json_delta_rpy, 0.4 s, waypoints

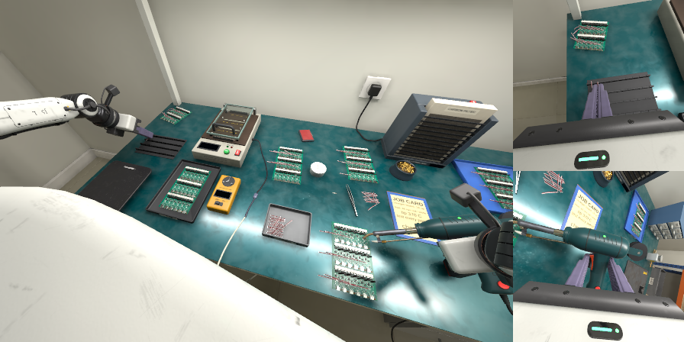R 455 -309 120, 51 -40 -76, 33 -73 60, 44. L 472 697 38, 56 12 -82, 23 -97 1, 1. Base. Head 27 50. Camera 139 35 518, 57 29 -76, 45 -89 0

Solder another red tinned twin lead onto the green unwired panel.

{"right": {"position": {"x": -0.2, "y": 0.2, "z": 0.9}, "rotation": {"roll": 0.0, "pitch": -0.1, "yaw": 0.0}, "grip": 0.30}, "left": {"position": {"x": -1.3, "y": 0.4, "z": 1.0}, "rotation": {"roll": -0.1, "pitch": 0.0, "yaw": 0.0}, "grip": 0.02}, "base": {"forward": -0.1, "left": 0.0, "turn_left": 0.0}, "head": {"pan": -0.2, "tilt": 0.0}}
